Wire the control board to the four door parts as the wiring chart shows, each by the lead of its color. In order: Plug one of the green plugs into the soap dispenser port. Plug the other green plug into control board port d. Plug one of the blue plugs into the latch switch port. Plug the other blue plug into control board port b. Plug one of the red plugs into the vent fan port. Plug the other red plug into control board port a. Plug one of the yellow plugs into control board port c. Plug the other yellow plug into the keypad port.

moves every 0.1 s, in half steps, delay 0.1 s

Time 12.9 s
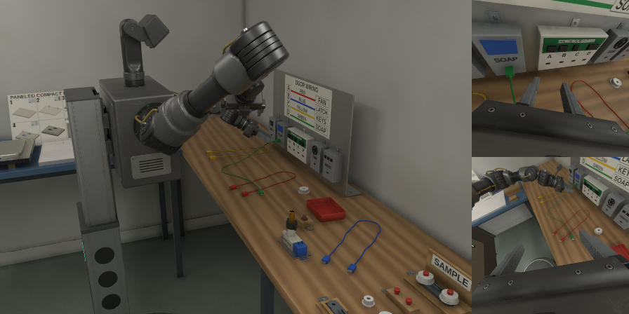C520 R502591601491561579600505508110e512527487 L537655724584553491488501401042e416613738

L481504413500542500500
L482502411501542503500
L481502413501542503500
L481502415501540503500
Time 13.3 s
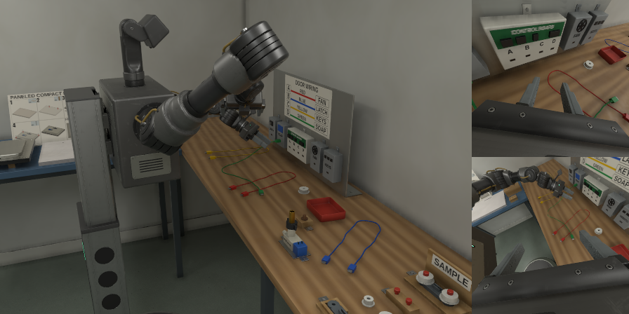C520 R502591601491561579600505508110e512527487 L533656707578554468461502408042e417613737

L479504414499540502500
L479502414499540502500e528492495
L478506416501542503500
L478508416502542501500
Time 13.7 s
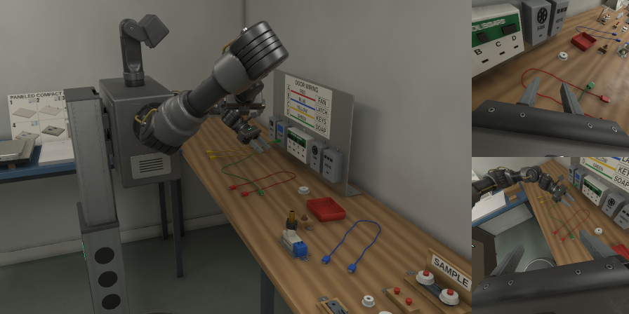C520 R502591601491561579600505508110e512527487 L529657689565555448436501423042e422612737

L479514419502540501500
L477520418499542502500
L477526422501542503500
L478536427501540503500
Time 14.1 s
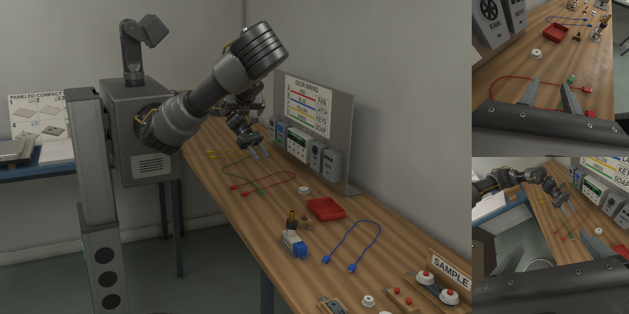C520 R502591601491561579600505508110e512527487 L525660673547556432417501444042e430612734

L481544435501540503500
L483550440501540503500
L486550443501538503500
L490544452500534500500
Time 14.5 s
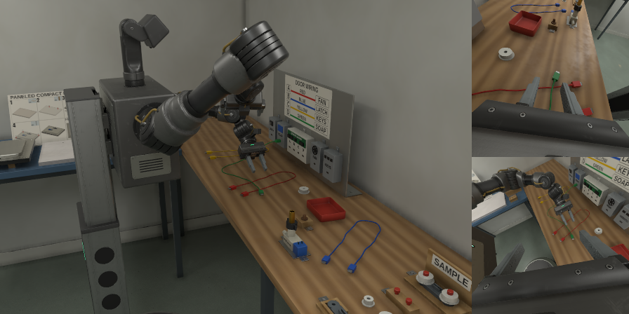C520 R502591601491561579600505508110e512527487 L521669660525557422405500469042e441614728

L496532465500524500500
L496520479502516501500
hold
L499502497
